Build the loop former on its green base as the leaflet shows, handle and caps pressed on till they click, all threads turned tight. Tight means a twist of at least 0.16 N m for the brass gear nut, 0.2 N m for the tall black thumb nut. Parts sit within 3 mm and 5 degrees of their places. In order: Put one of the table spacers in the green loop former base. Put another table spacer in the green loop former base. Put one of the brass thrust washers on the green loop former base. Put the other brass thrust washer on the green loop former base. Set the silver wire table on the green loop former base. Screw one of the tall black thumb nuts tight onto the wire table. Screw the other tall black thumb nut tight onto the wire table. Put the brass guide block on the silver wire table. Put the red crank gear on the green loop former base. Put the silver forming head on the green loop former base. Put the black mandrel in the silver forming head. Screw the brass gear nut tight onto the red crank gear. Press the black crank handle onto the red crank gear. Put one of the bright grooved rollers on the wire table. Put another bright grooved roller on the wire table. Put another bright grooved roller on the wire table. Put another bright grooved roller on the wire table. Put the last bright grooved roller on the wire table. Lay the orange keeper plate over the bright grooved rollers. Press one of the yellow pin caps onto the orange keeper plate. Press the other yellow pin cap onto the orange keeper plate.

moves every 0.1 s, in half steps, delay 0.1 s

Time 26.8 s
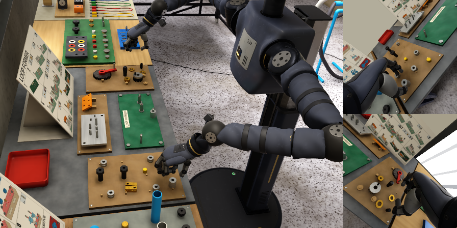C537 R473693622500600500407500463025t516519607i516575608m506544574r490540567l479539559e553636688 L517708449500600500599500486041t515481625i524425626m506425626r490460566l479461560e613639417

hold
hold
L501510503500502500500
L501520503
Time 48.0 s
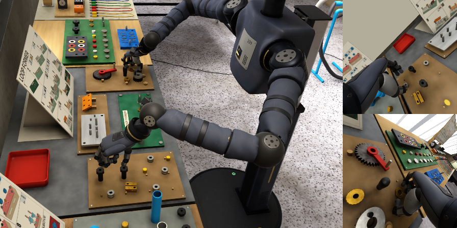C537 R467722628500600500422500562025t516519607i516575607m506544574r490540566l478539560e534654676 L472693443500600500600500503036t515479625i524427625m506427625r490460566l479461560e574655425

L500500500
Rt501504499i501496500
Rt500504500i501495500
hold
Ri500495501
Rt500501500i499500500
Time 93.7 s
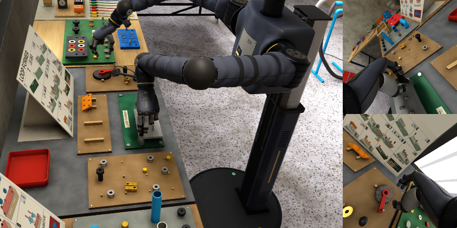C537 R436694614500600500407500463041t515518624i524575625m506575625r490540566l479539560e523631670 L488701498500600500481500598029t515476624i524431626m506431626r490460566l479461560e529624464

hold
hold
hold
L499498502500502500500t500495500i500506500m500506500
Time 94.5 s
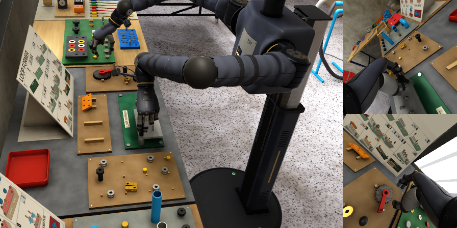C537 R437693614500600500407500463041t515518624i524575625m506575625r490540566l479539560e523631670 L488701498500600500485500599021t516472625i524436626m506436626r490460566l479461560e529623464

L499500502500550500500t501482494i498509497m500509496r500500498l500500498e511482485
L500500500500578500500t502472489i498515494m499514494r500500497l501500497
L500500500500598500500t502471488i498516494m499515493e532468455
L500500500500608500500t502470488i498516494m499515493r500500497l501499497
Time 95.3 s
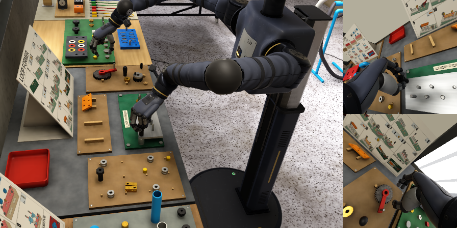C537 R437693614500600500407500463041t515518624i524575625m506575625r490540566l479539560e523631670 L489701498501600500589500546015t516469624i525438625m504438625r490460561l479460555e541615447

L500500500502608501500t501476491i497512496r500499497l500499498
L500500500502594501500t500478491m500511495l500499498
L502502501501578498500t500479493i498511496m500510496e527474488
L501502503501570498500t500481493m500509496r500499499l500499499
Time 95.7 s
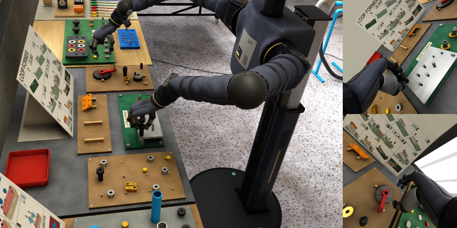C537 R437693614500600500407500463041t515518624i524575625m506575625r490540566l479539560e523631670 L489701498500600500597500474016t516469624i524438625m505438625r490459558l479459552e555616434

L501500503502560501500l500499499
L500500500502548501500i498510497e493472517
L500500500500540500500t501478492i498511496m500511495r499499499e502510494
L499500502500540500500t501476491i497512496m500512495
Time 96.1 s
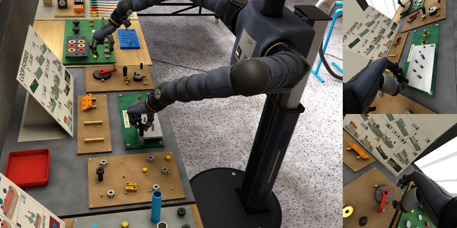C537 R437694614500600500407500463041t515518624i524575625m506575625r490540566l479539560e523631670 L489701498500600500576500435016t515470624i524438625m505438625r490458557l478458551e555609436

L500500500500540500500t501475491r499499499
L500500500500546500500r500499499
L500500500500558500500
L500500500500568500500
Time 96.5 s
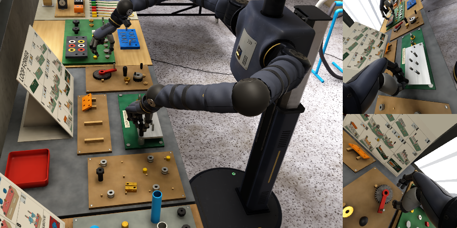C537 R437693614500600500407500463041t515518624i524575625m506575625r490540566l479539560e523631670 L489701498500600500555500417016t516469624i523438625m505438625r490457556l478458551e557619432

L500500500500578500500e470548515
L499502502500594500500t500477492m501511496
L501502503500606500500e435534550
L501500503500612500500
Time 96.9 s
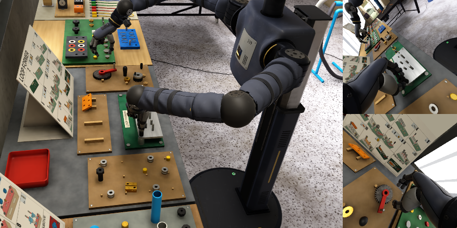C537 R437693614500600500407500463041t515518624i524575625m506575625r490540566l479539560e523631670 L488701498500600500496500400016t515470624i523438625m506438625r490457556l478458551e551631435

L501500503500612500500t500478492i499511496m500510496e427514573
L501500503500612500500t500479492i499510496m499509496
L502500501498612499500t500479493i499509497e436500584
L501500503498612499500t500480493
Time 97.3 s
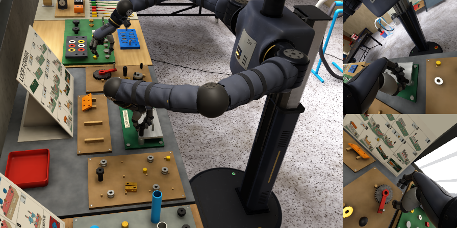C537 R436694614500600500407500463041t515518624i524575625m506575625r490540566l479539560e523631670 L488701498500600502425501434016t515470624i524439625m506438625r490457556l478458551e537635449

L501500503497612501500t501477492i498509497e456490572
L501500503497612501500
L502500501497600501500e479482543
L502500501496560500500t500476491i498510496
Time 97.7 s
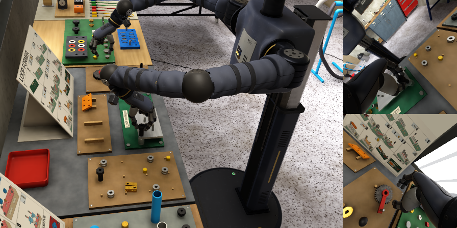C537 R436694614500600500407500463041t515518624i524575625m506575625r490540566l479539560e523631670 L488701498501600502400500508016t516470624i524439625m505439625r490457556l478458551e528634464

hold
Lt499476491
Lt499475491i497512496m500510496
L502500501499498502500t499483495i498508498m500506498
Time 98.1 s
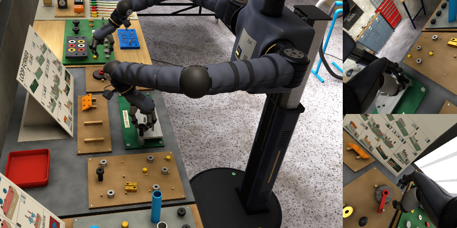C537 R436694614500600500407500463041t515518624i524575625m506575625r490540566l479539560e523631670 L488701498501600501403501525016t516470624i524439625m505439625r490457556l478458551e527632467

L502500501499494502500t500496499i500502499m500502499
L502500501499484502500t500501500i501499500m500499500
L502500501497464501500t500502500i500498500m500498500
L502500501497442501500t500503500i500496500m500496500
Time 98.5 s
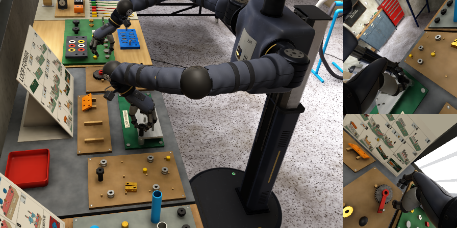C537 R436694614500600500407500463041t515518624i524575625m506575625r490540566l479539560e523631670 L489701498501600501401501517020t516472624i525437625m505438625r490457556l478458551e527633466

L501500498497418501500t500503500i500496500m500496500e518506462
L500500496499398502500
L500500496499390502500e541502429
L501502498500388500500t499500500i499499500m500498500r500501502l500501501
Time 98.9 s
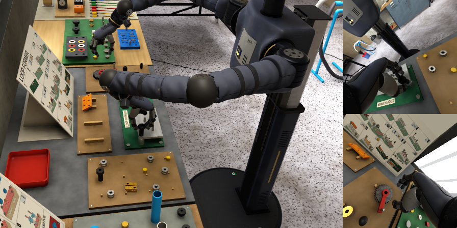C537 R436694614500600500407500463041t515518624i524575625m506575625r490540566l479539560e523631670 L489701498500600500411500455027t516476624i525433625m505434625r490457556l478458551e531635459

L501500498500388500500i499499500r500502506l501502505e561494418
L501500498499388502500i499498500m501498500r500501505l500502504
L501500498499388502500r500501503l501502506e575480426
L500498500501390503500r500500502
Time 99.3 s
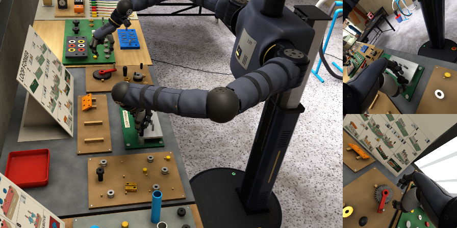C537 R437694614500600500407500463041t515518624i524575625m506575625r490540566l479539560e523631670 L489701498501600499481499402029t515476624i524431625m506431625r490459561l478461556e546633439

L500498500501398503500r500500502l501500504e565466450
L500500500501406503500r500500502l500500502
L500498500501424503500r500500502e530448485
L500498500501444503500r500500502
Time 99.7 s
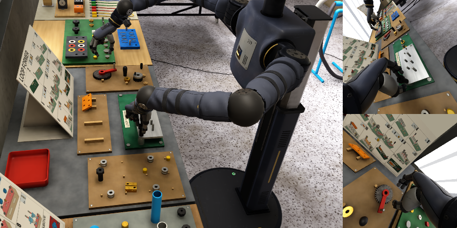C537 R437693614500600500407500463041t515518624i524575625m506575625r490540566l479539560e523631670 L489701498501600500542499409029t515476624i524431625m506431625r490459563l479461559e555627432

L500498500499454502500r500500502
L499500502500456500500
L500500500500458500500
L502500501500458500500e495456517
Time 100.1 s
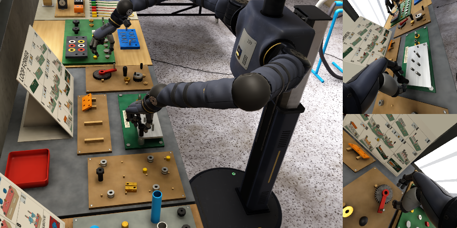C537 R437694614500600500407500463041t515518624i524575625m506575625r490540566l479539560e523631670 L488701498500600500570500429029t515476624i524431625m506431625r490459565l478461559e557616433

L504500502500458500500e501492503
L502500501500456500500e509528484
L498498499500456500500e509550478
L497500497500456500500e505552483
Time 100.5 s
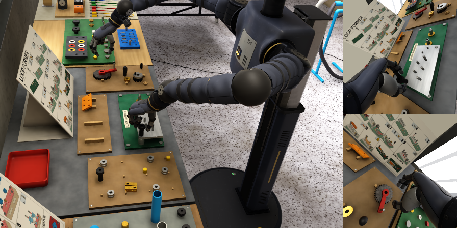C537 R437694614500600500407500463041t515518624i524575625m506575625r490540566l479539560e523631670 L489701498501600500589500454029t515476624i524431625m506431625r490459565l478461559e557614434

L498500499500444500500e494554493
L499500502499420502500
L499500502499400502500
L499498502500392500500e432514551
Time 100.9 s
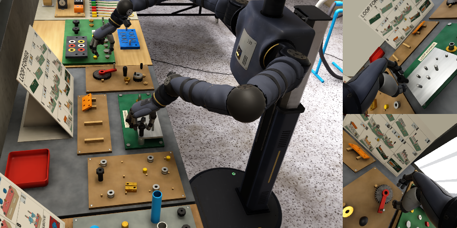C537 R437693614500600500407500463041t515518624i524575625m506575625r490540566l479539560e523631670 L489701498500600500600500501029t515476624i524431625m506431625r490459565l478461559e555624432

L499500502500390500500
L499500502498388499500e421508577
Re498504499 L502502501498388499500e429502579
L502500501498388499500
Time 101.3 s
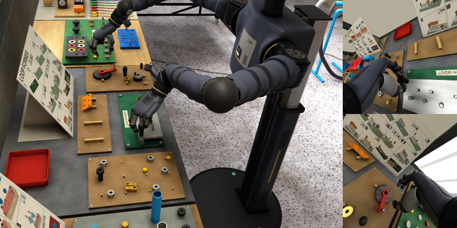C537 R436693614500600500407500463041t515518624i524575625m506575625r490540566l479539560e523631670 L488701498499600501568500573029t515476624i524431625m506431625r490459565l478461559e541628444

L502502501499388497500e450512572
L502500501500390496500e454480576
L502498501499406497500e466458568
L501498503500446500500
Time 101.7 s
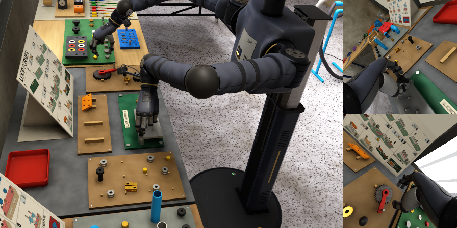C537 R436693614500600500407500463041t515518624i524575625m506575625r490540566l479539560e523632670 L488701498500600500495500600029t515476624i524431625m506431625r490459565l478461559e530628460

hold
hold
hold
hold
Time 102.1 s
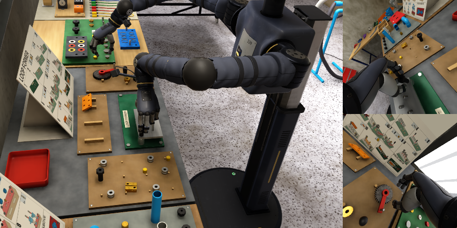C537 R437693614500600500407500463041t515518624i524575625m506575625r490540566l479539560e523632670 L489701498500600500480500598029t515476624i524431625m506431625r490459565l478461559e528625464

L500500500500504500500t500498500i500502500m500502500
L500500500500506500500t500495500i500504500m500505500
L500498500500506500500
L500498500500510500500t500496500i500504500m500505500
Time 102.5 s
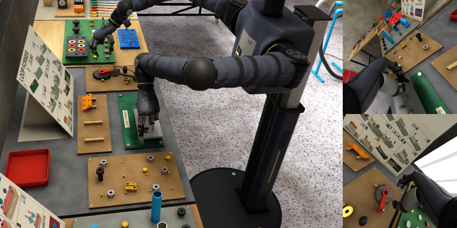C537 R436694614500600500407500463041t515518624i524575625m506575625r490540566l479539560e523632670 L489701498500600500483500598023t515473624i524434625m506434625r490459565l478461559e529624464

L500500500500528500500t500496500i500504500m500504500
L500500500500550500500t500501500i500505500m500500499e511480485
L498500499500578500500t500494498i499502499m500503498
L500500500500598500500t501482494i498507497m499509496r500500498l501499498e532468455
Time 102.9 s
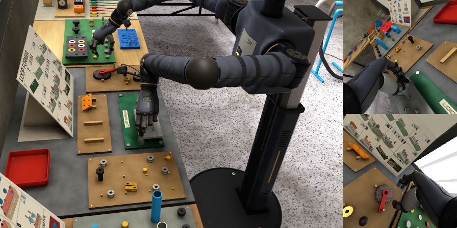C537 R437694614500600500407500463041t515518624i524575625m506575625r490540566l479539560e523632670 L489701498500600500510500600020t515471625i524436626m506436625r490459565l478461559e530622462

L500500500500608500500t503471489i498512496m499514495r500500497
L500500500500610500500t503470488i498514495m499515494l501500497e553476433
L500498500500610500500t503470488i498514495r500500497l500500498
L500500500500610500500i498514495r500500497l500500498
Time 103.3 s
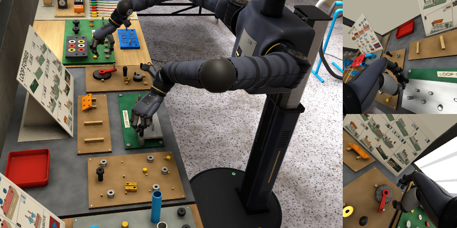C537 R437693614500600500407500463041t515518624i524575625m506575625r490540566l479539560e523632670 L489701498501600500578500563016t516469624i523437625m505438625r490459563l479461557e538617451

L500500500502612501500l500500498e577512422
L500500500502608501500t502471488r500500497l501499498
L500500500500594500500t502473489i498512496m501513495l501499498
L500500500500580500500t501474490m501512495r500499497l500499498
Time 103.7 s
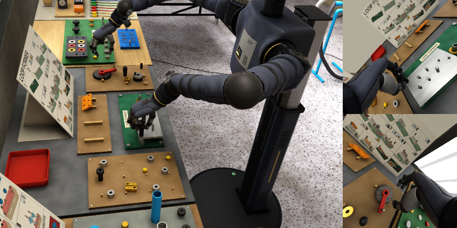C537 R437693614500600500407500463041t515518624i524575625m506575625r490540566l479539560e523632670 L489701498500600500599500489016t516469624i523437625m505438625r490459559l479460554e553617436

L501502503501572498500t501476491i499512496l500500498e508462506
L501502503503560499500t501477491i499511496m500512495l500499498
L500500500502548501500t502477492i499510497r499499499e494472515
L499500502500542500500t502478492m499512495l500499499e503514493
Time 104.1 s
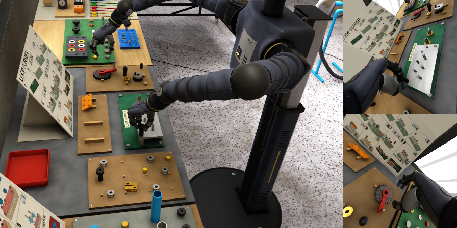C537 R436694614500600500407500463041t515518624i524575625m506575625r490540566l479539560e523632670 L489701498501600500583500444016t515469624i524438625m506437625r490459557l479459552e556610436

L499500502500540500500t501483494i499506498m499509496r500499499
L500500500500542500500r500499499
L500500500500548500500t502480494i498507498
L501502503500560500500t501483495i498507498m500508497
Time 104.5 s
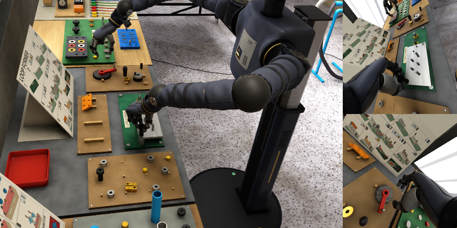C537 R437693614500600500407500463041t515518624i524575625m506575625r490540566l479539560e523632670 L488701498500600499562499421017t515469624i524437625m506438625r490457556l478458551e557617433

L501500503500572500500t501481494i498508498m500509497
L502500501501582498500t502478492i499509497m500510496e466552518
L502502501501596498500t502475491i499510497m500511495
L501502503500608500500t502479493i499509497m500510496e433528554
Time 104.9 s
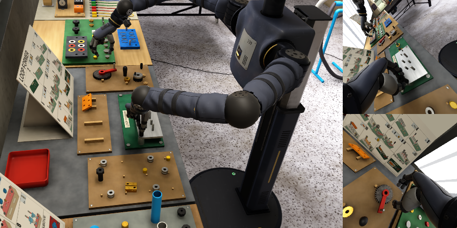C537 R436693614500600500407500463041t515518624i524575625m506575625r490540566l479539560e523632670 L488701497501600500512500401017t515469624i523437625m506438625r490457556l478458551e554630433

L501500503500612500500t502477492i498510497m500511496
L501500503500612500500t502474490i498511496m500512495e426512577
L501500503500612500500t502475490i498510496
L502500501498612499500t502475491m500511495e441500581
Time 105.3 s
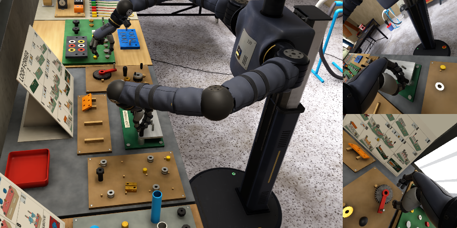C537 R436694614500600500407500463041t515518624i524575625m506575625r490540566l479539560e523632670 L488701498500600501437501423016t515470624i523438625m506438625r490457556l478458551e540635446

L502500501498612499500t502476491i499509497
L502500501497612501500e457490571
L502500501497612501500
L502500501496592500500e480484541
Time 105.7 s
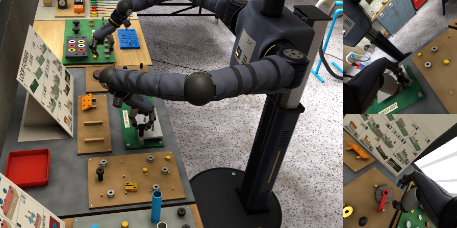C537 R436694614500600500407500463041t515518624i524575625m506575625r490540566l479539560e523632670 L488701498500600502400500493017t516470624i524438625m507438625r490457556l478458551e529635461

L502500501496550500500
hold
Lt499477492m499510496
hold
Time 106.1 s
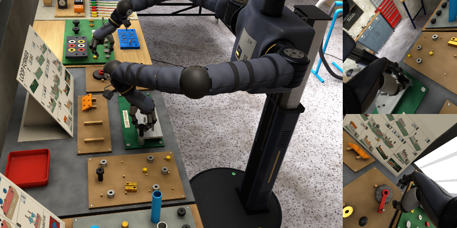C537 R436694614500600500407500463041t515518624i524575625m506575625r490540566l479539560e523632670 L488701498501600501403501525016t517470624i524438625m507439625r490457556l478458551e527633467

L503500499499498502500t499487496i499505498m499505498
L503500499499492502500t500499500i500501500m500501500
L503500499497480501500t500501500i500499500m501499500
L501500498497462501500t500502500i500497500m501497500
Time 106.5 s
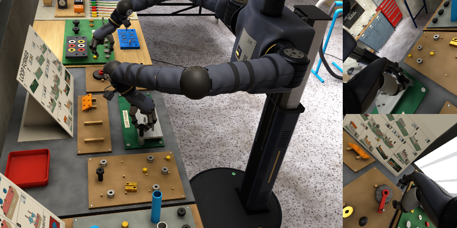C537 R436694614500600500407500463041t515518624i524575625m506575625r490540566l479539560e523632670 L489701498501600501402501521019t517472625i525437625m506438625r490457556l478458551e527633466

Re502500501 L501500498499438502500t500502500i500496500m500496500e510504476
L499502497499412502500t500503499i500495500m500494500r500501502l500501501
Re502500501 L500500496499394502500r500500504l500502504e532506442
L500500496500388500500t499502500m500497500r500501504l500501503
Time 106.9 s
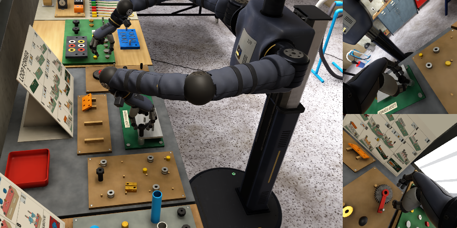C537 R436694614500600500407500463041t515518624i524575625m506575625r490540566l479539560e523632670 L488702498500600500404500471027t516475624i524432625m507433625r490458557l478459552e529635461

L501500498500388500500t499500500i499499500r500502506l501501505e556498420
L501500498500388500500r500502505
L501498498499388502500r500501505l500500503e572488418
L501498498499386502500r500500502l500500502
